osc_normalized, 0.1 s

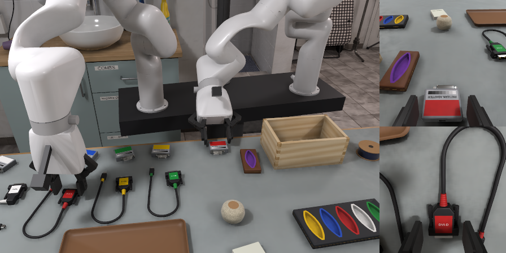R 611 -563 39, 2 -1 -100, -24 -97 0, 49. L 482 -184 30, 89 -12 -44, -13 -99 0, 59. Camera 1184 -397 515, -83 16 -53, 20 98 -1

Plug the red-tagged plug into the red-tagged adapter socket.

[-0.002, -0.004, -0.004, 0.000, 0.000, 0.000, -0.08, -0.002, -0.008, -0.007, 0.003, 0.004, 0.015, -0.33]
